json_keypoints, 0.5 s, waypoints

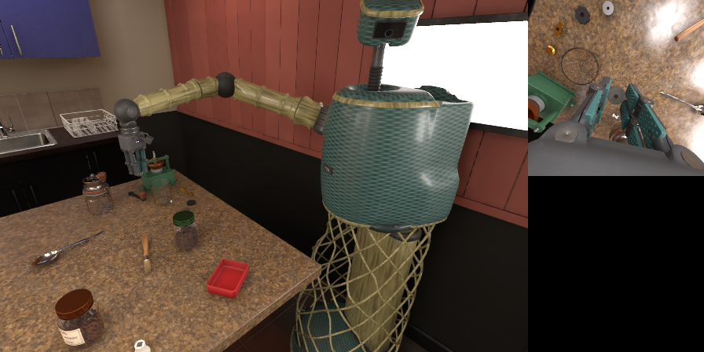R 877 -305 196, 0 0 -100, 72 70 0, 27. Base. Camera 730 838 637, -29 -86 -41, -95 32 0
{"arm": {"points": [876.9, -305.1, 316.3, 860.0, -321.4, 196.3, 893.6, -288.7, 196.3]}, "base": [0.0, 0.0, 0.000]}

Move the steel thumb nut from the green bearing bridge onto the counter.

{"arm": {"points": [875.3, -223.5, 237.3, 866.6, -227.8, 117.3, 884.9, -219.6, 117.3]}}
